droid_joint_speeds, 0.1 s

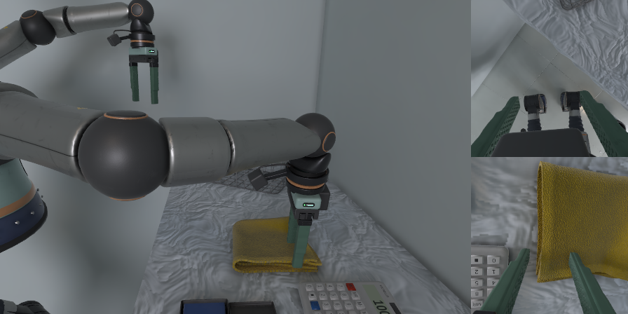R joints 65 85 -66 77 -83 81 -140, 409 -551 43, 15 14 -98, 74 64 21, 52. L joints 125 0 -107 56 128 -97 54, 474 -5 272, 0 0 -100, 0 -100 0, 80. Torso joints 232. Camera -75 -805 361, 74 62 -26, 65 -76 3

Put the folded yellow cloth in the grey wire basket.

[-0.15, 0.00, -0.07, 0.02, 0.04, -0.22, -0.02, 0.35, 0.01, 0.00, 0.00, 0.01, 0.00, 0.00, 0.01, 0.00, 0.000]
